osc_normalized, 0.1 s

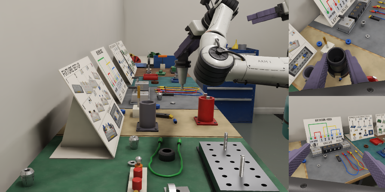R 321 -356 422, 96 0 -29, -3 -100 -8, 128. L 513 72 283, 67 -34 -65, -45 -89 0, 39. Base. Camera 129 1167 380, 43 -87 -22, -89 -45 1

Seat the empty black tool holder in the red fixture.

[0.000, 0.000, 0.000, 0.000, 0.000, 0.000, -1.00, -0.080, -0.072, 0.005, 0.001, -0.006, -0.103, 1.00, 0.000, 0.000, 0.000]
